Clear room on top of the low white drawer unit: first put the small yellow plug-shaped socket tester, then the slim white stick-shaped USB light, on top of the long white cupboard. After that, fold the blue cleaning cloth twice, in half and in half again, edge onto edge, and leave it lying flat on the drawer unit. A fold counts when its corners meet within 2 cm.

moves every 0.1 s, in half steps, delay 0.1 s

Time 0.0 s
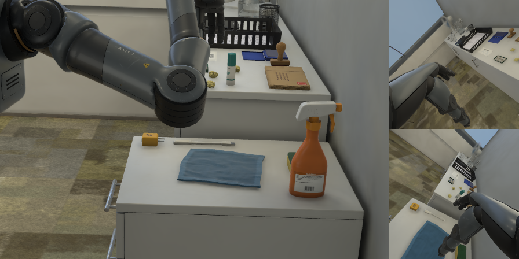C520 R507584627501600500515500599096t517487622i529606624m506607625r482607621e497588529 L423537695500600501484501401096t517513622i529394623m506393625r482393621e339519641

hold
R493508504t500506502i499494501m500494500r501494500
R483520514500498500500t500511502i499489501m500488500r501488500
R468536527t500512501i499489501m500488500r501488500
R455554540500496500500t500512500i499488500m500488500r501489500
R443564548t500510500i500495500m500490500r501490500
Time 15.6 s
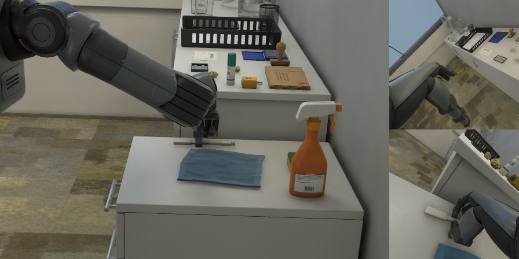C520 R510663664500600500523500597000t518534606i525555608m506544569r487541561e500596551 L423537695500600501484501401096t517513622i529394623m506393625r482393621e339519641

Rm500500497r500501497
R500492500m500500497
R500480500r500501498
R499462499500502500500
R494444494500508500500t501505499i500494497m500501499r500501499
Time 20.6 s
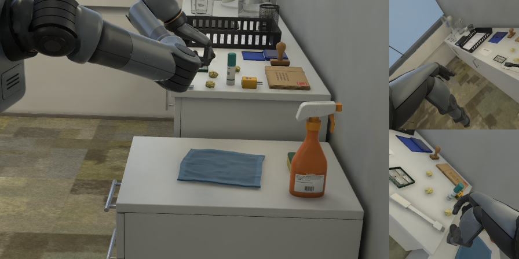C520 R505615685500600501598500520013t517526607i526567609m506544574r487540566e495592592 L423537695500600501484501401096t517513622i529394623m506393625r482393621e339519641

R531500395500462500500
R531500395500462500500
R530500397499464501500
R528500398499464501500
R530502397499464501500
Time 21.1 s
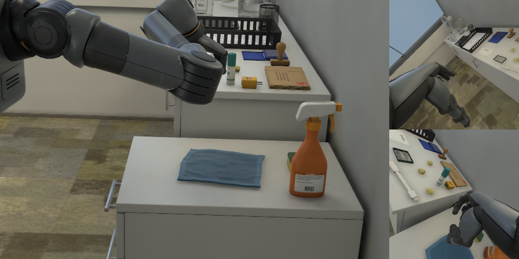C520 R512615657500600501585499553013t517525607i526567609m506544575r487540566e504586554 L423537695500600501484501401096t517513622i529394623m506393625r482393621e339519641

R531502395500464500500
R531502395499464499500
R531506395499464499500
R524514400499464499500
R514524404499464499500
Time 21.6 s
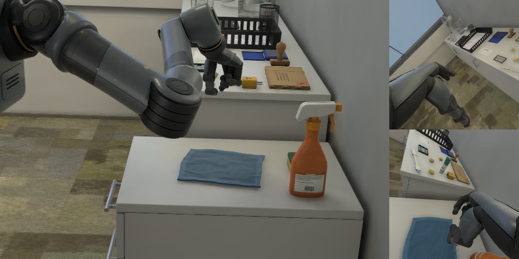C520 R520617626500600501558499582013t517525607i526567609m506544575r487540566e488593517 L423537695500600501484501401096t517513622i529394623m506393625r482393621e339519641

R504536408499464499500
R496548411500464500500
R491554415499464501500e426526455
R489554424497466500500e433530470
R491546449500472500500
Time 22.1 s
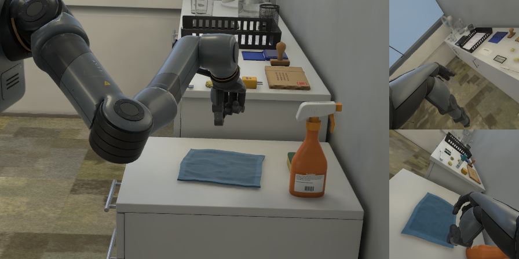C520 R520628602500600501527499596013t517525607i526567609m506544575r487540566e468598501 L423537694500600501484501401096t517513622i529394623m506393625r482393621e339519641

R496534476500480500500
R499520493
hold
hold
hold
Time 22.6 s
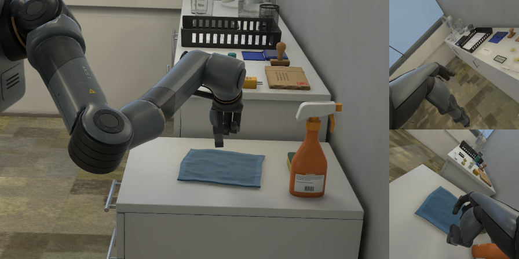C520 R519635597500600501516499599013t517525607i526567609m506544575r487540566e465598500 L423537695500600501484501401096t517513622i529394623m506393625r482393621e339519641

Rt500500501i500501502
Rt500496506i500507509m500500508r500499503
Rt500483514i502521515m500506527r500499519
Rt500470515i503532513m500532545r499521546
Rt501471509i503529505m500554540r496555551
Rt500478500i501515499m500550521r495561534
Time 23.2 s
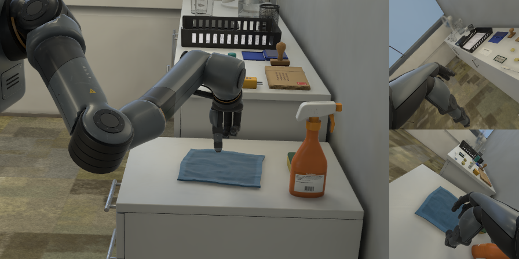C520 R519635597500600500516499599058t516503624i528596626m506560613r487547602e466598500 L423537695500600501484501401096t517513622i529394623m506393625r482393621e339519641

Ri501506498m500530504r496546508
Rm500516499r498520498
R500500500r499509498
hold
Rm500502500
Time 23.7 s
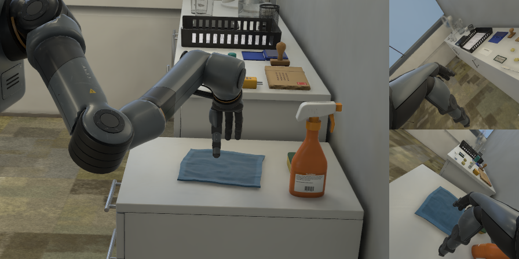C520 R519635597500600500516499599096t516488622i529603624m506605624r482605621e466598500 L423537695500600501484501401096t517513622i529394623m506393625r482393621e339519641

R500504500500498500500t500510501i500497500m500495500r500496500
R501512501t500516501i499491500m500489500r501490500
R500524503t500516501i499490500m500488500r501489500
R501536504500498500500t500514500i499492499m500488500r501489500
R500548506t500514500i499492499m500488500r501489500
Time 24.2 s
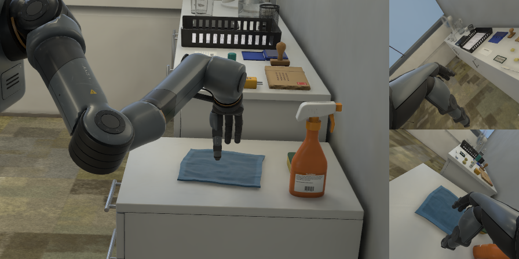C520 R519638597500600500515500599077t517502623i528594625m506597624r483598621e466599501 L423537695500600501484501401096t517513622i529394623m506393625r482393621e339519641

R501560507500498500500t500514500i499489500m500488500r501489500
R501562507501496499500t500511500i499488500m500488500r501489500
R500556506t500504500i499488500m500488500r501489500
R500546503t500502500i499494500m500494500r501489500
R499534501t500501500i500495500m500495500r500495500
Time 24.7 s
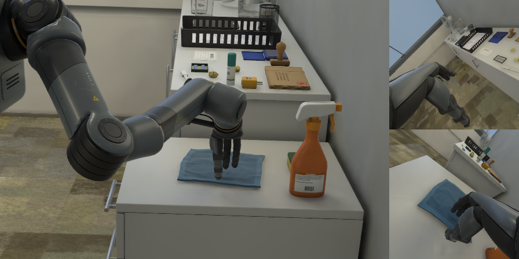C520 R520654599500600501512499599041t517519623i526577625m506577624r485579621e464604504 L423537695500600501484501401096t517513622i529394623m506393625r482393621e339519641

R499524501t500502500i500497500m500497500r500496500
R500516500t500504500i500496500m500498500
R500512500t500499500i500498500
R500510497t500504500i500497500m500499500r500496500
Rt500499500i500499500r500499500
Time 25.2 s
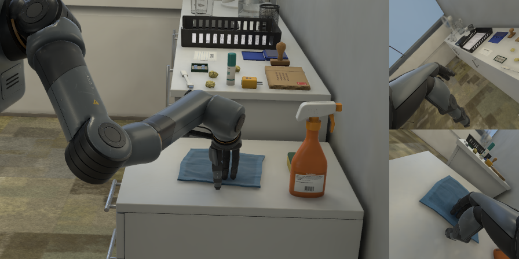C520 R520658600501600502512498599035t517521623i526573625m506573624r485573621e464605504 L422537695500600501484501401096t517513622i529394623m506393625r482393621e339519641

hold
Rt500499500m500500501
Rt500504500i500495500m500496501r501494500
hold
Rt500505500m500495500r501494500
Rt500504500i499495500m500495500r501494500
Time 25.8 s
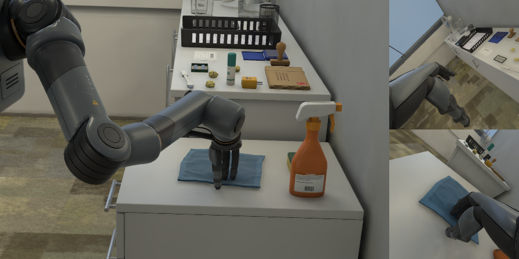C520 R520658600501600502512497599030t517524623i526570625m506570625r486568621e464605504 L422537695500600501484501401096t517513622i529394623m506393625r482393621e339519641

Rt500504500i500495500m500495500r501494500
Rt500504500i499495500m500495500r501494499
Rt500504500i499494500m500495500r501494499
Rt500504500i499494500m500495500r501494500
Rt500504500i499494500m500495500
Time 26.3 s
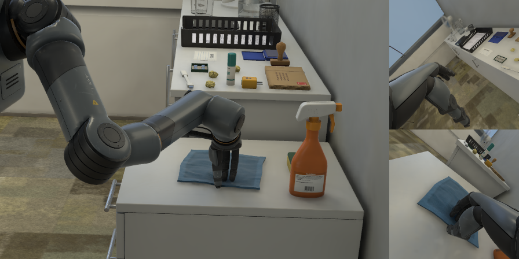C520 R520658600501600502512497599018t517530624i525565625m506563624r486559621e464605504 L422537695500600501484501401096t517513622i529394623m506393625r482393621e339519641

Rt500504500i499493499m500495500r500495500
Rt500504500i499493499m500495500r501494500
Rt500505500i499494500m500495500
Rt500505500i500495500m500496500r500495500
Rt500505500i500495500m500496500
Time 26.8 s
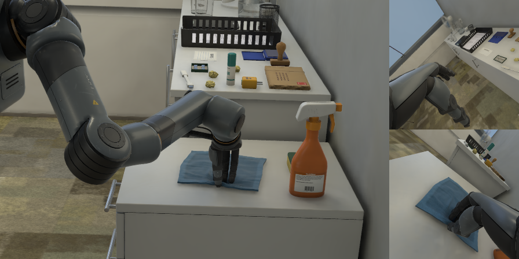C520 R520658600501600502512498599003t517536624i524556625m506554624r487550621e464605504 L422537695500600501484501401096t517513622i529394623m506393625r482393621e339519641

Rt500506500i500500499m500495500
Rt500507499m500495500
Rt501503499i500499499
R500510494t501508497i499494499m500498498
Rt502512496i499492498m500497498
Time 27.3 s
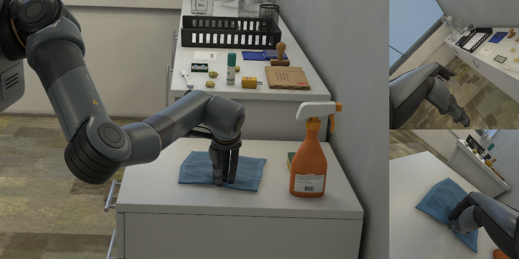C520 R520658600501600502512498599000t516537625i524555624m506552626r487547621e464605504 L422537695500600501484501401096t517513622i529394623m506393625r482393621e339519641

Rt502516495i499491498m500496498
R500508497i499492497
hold
hold
R500494500496500501500
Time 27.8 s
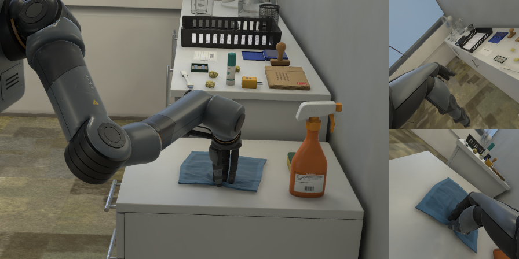C520 R520658599501600502512498599000t516538624i524553625m506552625r487547621e464605504 L422537695500600501484501401096t517513622i529394623m506393625r482393621e339519641

R503480506493500501500
R507474524492500503500
R509476545490500501500
R513484561489502500500
R514492568489502503500
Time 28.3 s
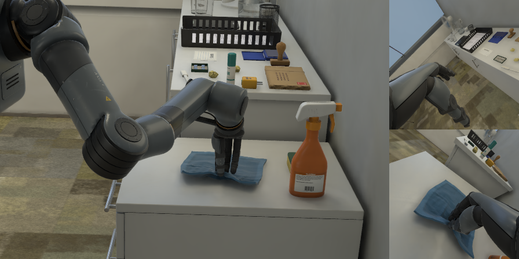C520 R522653608499600493513507599000t516538624i524553625m506553625r487547621e474605511 L423537695500600501484501401096t517513622i529394623m506393625r482393621e339519641

R516498569489500503500
R516498569489500500500
R514498568489502500500
R513500569490502501500
R513502569490502501500
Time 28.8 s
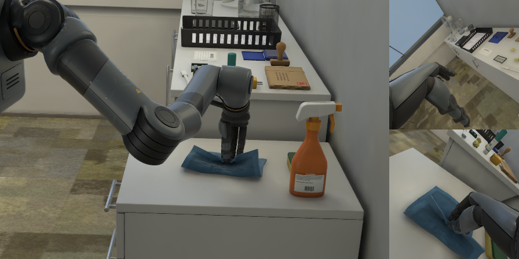C520 R526653626497598482514518597000t516538624i524553625m506552625r487547621e488605530 L423537695500600501484501401096t517513622i529394623m506393625r482393621e339519641

R514504565492502500500
R510506552493500499500
R506506537494500500500
R504502518
hold
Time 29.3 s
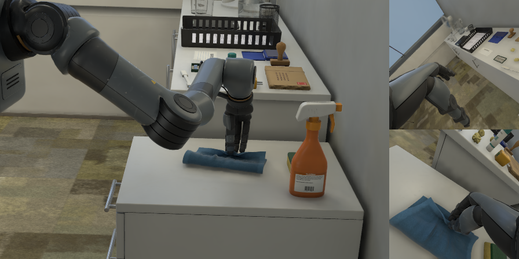C520 R529654638497597476515525596000t516538624i524553625m506552625r487547621e494604544 L423537695500600501484501401096t517513622i529394623m506393625r482393621e339519641

hold
hold
hold
R497504503500496500500
R494506503500494500500
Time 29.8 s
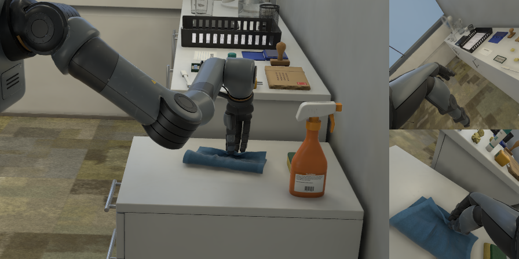C520 R529654638497597476514524596000t516538624i524553625m506552625r487547621e494604544 L423537695500600501484501401096t517513622i529394623m506393625r482393621e339519641

R494506503500494500500
R496504501500494500500
R499502501
hold
hold
hold
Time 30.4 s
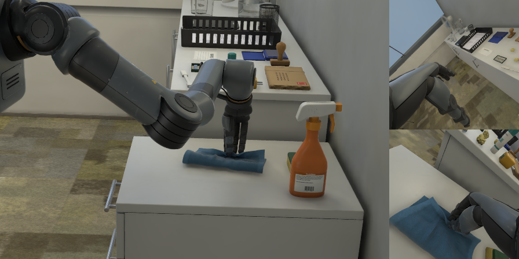C520 R528655639498597476510524596000t516538624i524553625m506552625r487547621e494604545 L423537695500600501484501401096t517513622i529394623m506393625r482393621e339519641

R500498500t502514495m500496498
Rt501506497i500499499m500502499r499507501
R500496500t500492500i501512501m500512500r499516501
R500492500t500481500i502521501m500517500r498524500
R499480501t500479500i502517500m500519500
R497466503t500486500i501512499r499509499
R494460503501508499500r499506499
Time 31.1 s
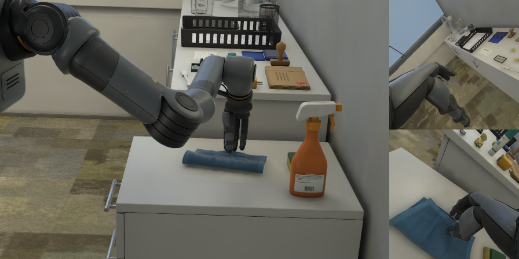C520 R528652639498597476510524596033t517521624i526571625m506571625r485571621e494604545 L423537695500600501484501401096t517513622i529394623m506393625r482393621e339519641

R487464501503518497500t500499500
R484478499504526496500
R484492496504532496500
R483498497504536496500
R483500497503536494500
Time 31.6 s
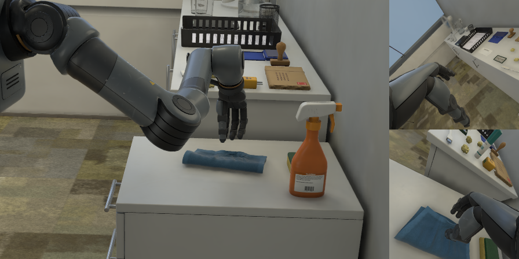C520 R524645639496598481535520591040t517519624i526575624m506575625r485575621e492605540 L423537695500600501484501401096t517513622i529394623m506393625r482393621e339519641

R482500496504534493500
R479502496504534493500
R479502496503536494500
R479502496504536496500
R480502497506534494500
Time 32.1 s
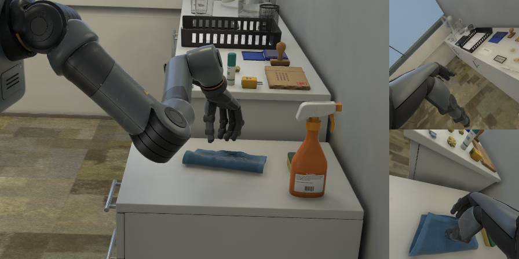C520 R519646638496599485562514577040t517519624i526575624m506575625r485575621e488609539 L423537695500600501484501401096t517513622i529394623m506393625r482393621e339519641

R480502494504534493500
R480502494503534494500
R479502496503534494500
R480502497503534494500
R480502497503536494500e487518513
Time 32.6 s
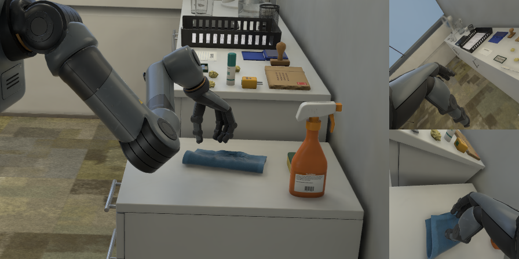C520 R513646637498600491586506550040t517519624i526575624m506575625r485575621e483616540 L423537695500600501484501401096t517513622i529394623m506393625r482393621e339519641

R479502496504536493500e489516514
R479502496506534494500
R479502496504534496500
R480502497503534494500
R480502497503534494500
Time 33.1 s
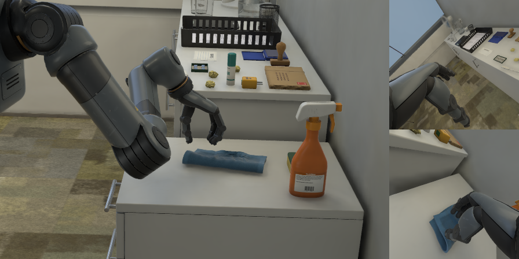C520 R508647636501600497598500519040t517519624i526575624m506575625r485575621e478621545 L423537695500600501484501401096t517513622i529394623m506393625r482393621e339519641

R477502497503534494500
R479502496503534494500
R483502497503530494500
R487502499503522497500
R490500499501516499500e494504511
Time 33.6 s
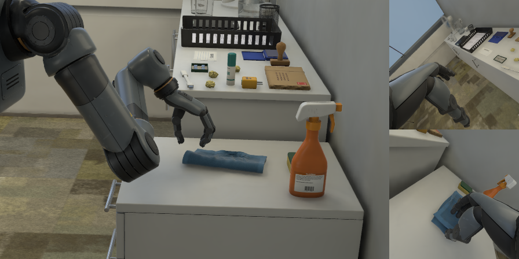C520 R503647636505600499599495490040t517519624i526575624m506575625r485575621e473626551 L423537695500600501484501401096t517513622i529394623m506393625r482393621e339519641

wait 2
R500500500500500500500
hold
R500504500
R503516497499502499500
R504532493500502497500
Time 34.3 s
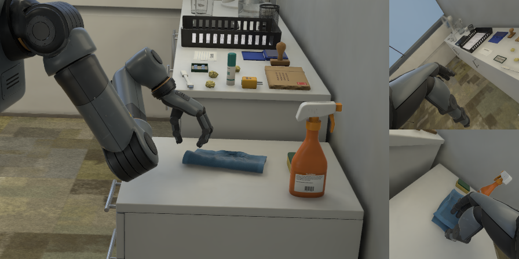C520 R502648635505600499599495486040t517519624i526575624m506575625r485575621e473626552 L423537695500600501484501401096t517513622i529394623m506393625r482393621e339519641

R504544493500502497500
R503548494
R501538499500502500500
R499526499
R499514499
